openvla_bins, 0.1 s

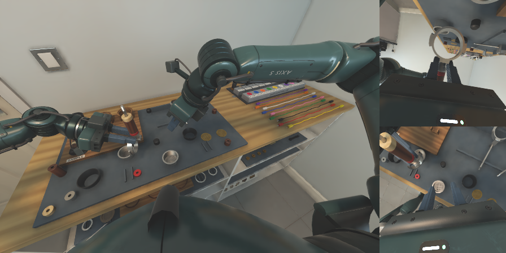R -42 -14 384, -43 45 78, 47 -63 62, 39. L -183 33 405, 89 22 40, -14 -70 70, 20. Base. Camera 458, 0 -72 -70

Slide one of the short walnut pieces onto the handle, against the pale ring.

143 130 139 127 130 131 90 128 128 128 128 128 128 0 128 128 128
